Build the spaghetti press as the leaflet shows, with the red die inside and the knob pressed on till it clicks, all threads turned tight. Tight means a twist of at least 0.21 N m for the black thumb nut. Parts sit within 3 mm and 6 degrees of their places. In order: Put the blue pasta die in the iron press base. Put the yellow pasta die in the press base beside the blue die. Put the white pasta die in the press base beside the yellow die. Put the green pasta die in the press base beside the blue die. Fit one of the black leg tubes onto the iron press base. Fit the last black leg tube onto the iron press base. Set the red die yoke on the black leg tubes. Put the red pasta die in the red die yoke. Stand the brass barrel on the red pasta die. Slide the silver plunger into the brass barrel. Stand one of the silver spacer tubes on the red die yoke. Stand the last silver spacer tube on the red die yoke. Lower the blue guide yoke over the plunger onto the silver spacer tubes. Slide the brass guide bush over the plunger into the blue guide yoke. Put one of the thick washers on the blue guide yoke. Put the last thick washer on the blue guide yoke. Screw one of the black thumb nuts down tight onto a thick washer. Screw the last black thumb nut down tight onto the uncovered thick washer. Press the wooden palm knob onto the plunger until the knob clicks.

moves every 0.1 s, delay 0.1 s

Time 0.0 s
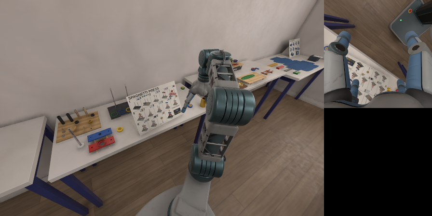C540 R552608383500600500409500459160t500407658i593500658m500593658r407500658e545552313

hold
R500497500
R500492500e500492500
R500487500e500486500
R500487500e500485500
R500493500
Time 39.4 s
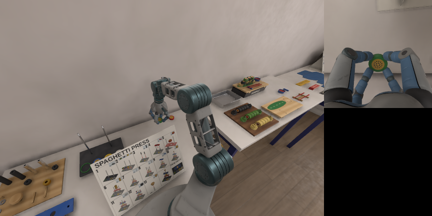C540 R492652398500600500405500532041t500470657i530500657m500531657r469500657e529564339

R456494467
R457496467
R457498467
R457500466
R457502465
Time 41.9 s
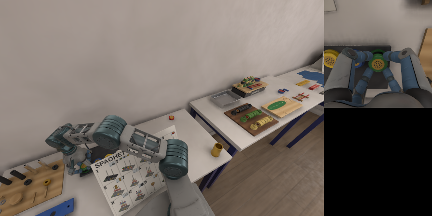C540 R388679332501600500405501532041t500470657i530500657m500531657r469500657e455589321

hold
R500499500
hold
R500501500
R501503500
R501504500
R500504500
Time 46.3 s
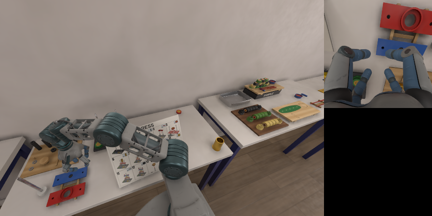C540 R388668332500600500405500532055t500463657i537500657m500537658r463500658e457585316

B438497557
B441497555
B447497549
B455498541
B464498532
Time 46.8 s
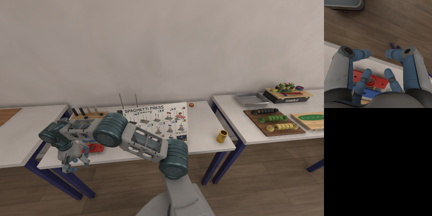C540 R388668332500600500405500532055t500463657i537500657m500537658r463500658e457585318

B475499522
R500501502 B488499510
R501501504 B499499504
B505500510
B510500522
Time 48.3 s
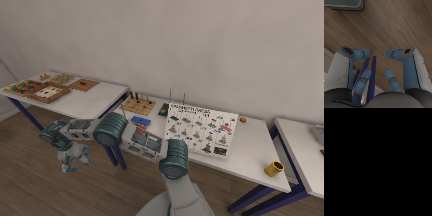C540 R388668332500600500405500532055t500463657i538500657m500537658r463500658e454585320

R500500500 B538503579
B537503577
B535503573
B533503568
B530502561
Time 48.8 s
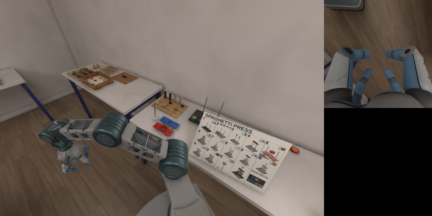C540 R388668332500600500405500532055t500463657i538500657m500537658r463500658e455585320

B527502553
B523502545
B519501537
R501499501 B514501527
B509501518
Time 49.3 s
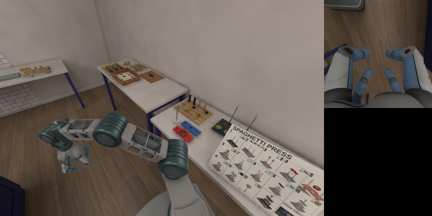C540 R388668332500600500405500532055t500463657i538500657m500537658r463500658e456585321

B504501509
R501500500 B505501497
B514501484
B527500467
R500501504 B538499450
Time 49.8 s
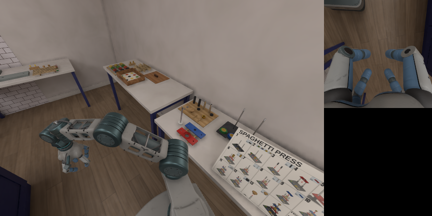C540 R388668332500600500405500531055t500463657i538500657m500537658r463500658e457585325

B548498439
R501500502 B555497432
B559496427
R501500502 B560496425
R501499501 B560496427
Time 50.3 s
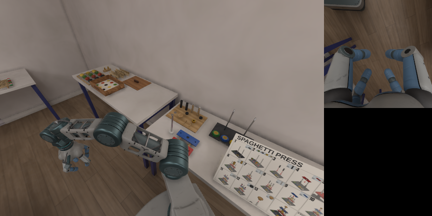C540 R388668333500600500405500532055t500463657i538500657m500537658r463500658e458585326

B556496432
B549496440
B540497453
R500499497 B529498468
B517499483
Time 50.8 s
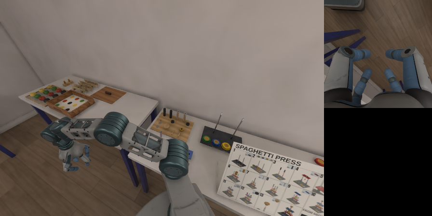C540 R388668333500600500405500532055t500463657i538500657m500537658r463500658e457585323

hold
R500499497
hold
hold
hold
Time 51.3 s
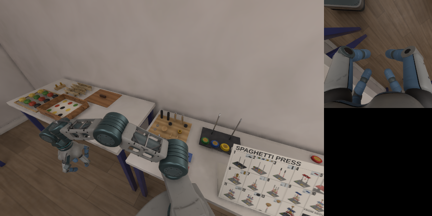C540 R388668332500600500405500532055t500463657i538500657m500537658r463500658e457585321

hold
R511492497500502500500t500503500i496500500m500496500r504500500
R523485494500504500500t500510500i490500500m500494500r505500500
R536480491500506500500t500505500i495500500r505500500
R544482490500507500500t500505500i495500500m500494500r505500500
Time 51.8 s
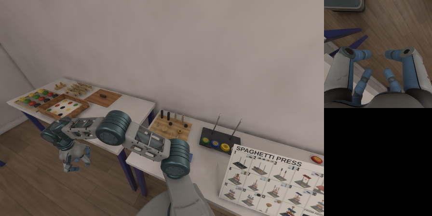C540 R394664331500600500406500535045t500469657i532500658m500533658r466500658e466579320

R549483495500507500500t500503500i497500500m500495500r505500500
R553483503499507499500t500502500i497500499m500497499r503500499
R552485514499508499500t500506498i490500497m500491497r509500497
R549487523499508499500t500502499i496500499m500496499r504500499
R546488530500508499500t500505498i492500497m500491497r509500497
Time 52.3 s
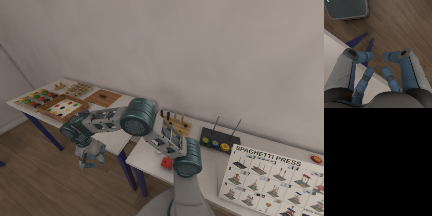C540 R420655332499600500412499548031t500474656i525500656m500525656r474500656e490566321

R545489534500508499500t500498502i504500502m500504502r497500502
R543490537500508499500t500497502m500505502r496500502
R541490539499508499500e533495509
R540491539500507499500t500499500e529498508
R539491540500507500500i501500500
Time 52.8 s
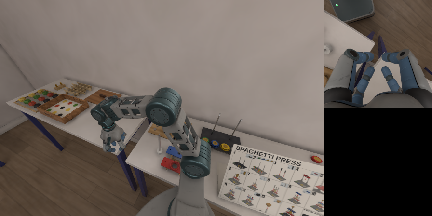C540 R443650351500600500420500560035t500473658i527500658m500527657r473500657e508561325

R538492541500508500500
R537492542500508499500
R537493542500508499500
R536494542500508500500
R536495543500508500500
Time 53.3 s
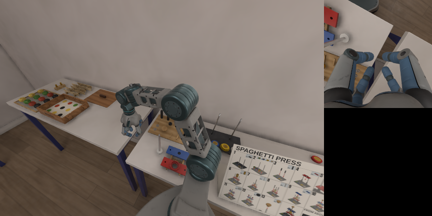C540 R463646373500600500429500571035t500473657i527500657m500527658r473500657e519561331

R536495543501508500500
R536497543501508499500
R536498543500508499500
R536501544500508500500
R536503544501507500500e510513522
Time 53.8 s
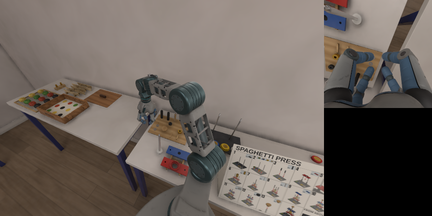C540 R483644396500600499440501580035t500473657i527500657m500527658r473500657e524563340

R535507543501507500500
R533511543501508500500
R530518543501508500500
R528523542501508500500
R525525538501507500500
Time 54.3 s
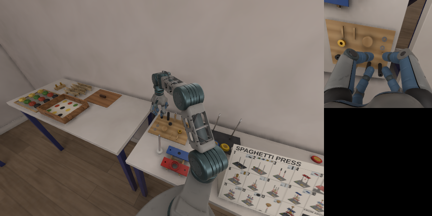C540 R501650418500600499452500588035t500473657i527500657m500527658r473500657e528573355

R522524534501507500500
R516522526501505499500
R511518518501504499500
R505511510
hold
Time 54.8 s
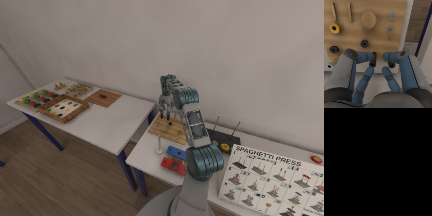C540 R510661433500600500461500592036t500473657i527500657m500527658r473500657e528583364

hold
hold
hold
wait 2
R499499500
hold
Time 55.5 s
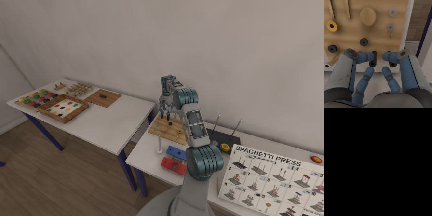C540 R510662433500600500461500592036t500473657i527500657m500527658r473500657e528583364

hold
hold
R505499502500506500500
R511499504500512500500
R513500505500515501500
R511501505500513501500
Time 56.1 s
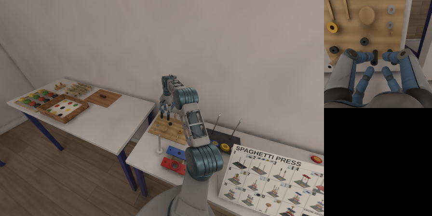C540 R513661434500600500472500596036t500473657i527500657m500527658r473500657e530583365

R506501503500508500500
hold
hold
hold
R500508500
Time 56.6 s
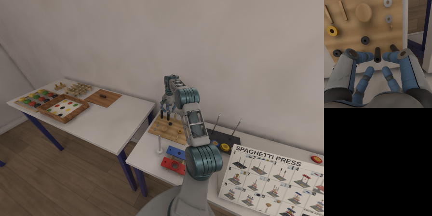C540 R515662435500600500481500598036t500473657i527500657m500527658r473500657e530583366

R500517500
R500523500e502511503
R501524500t500505500i495500500m500495500r505500500
R501520499
R500515500t500505500i495500500m500495500r505500500
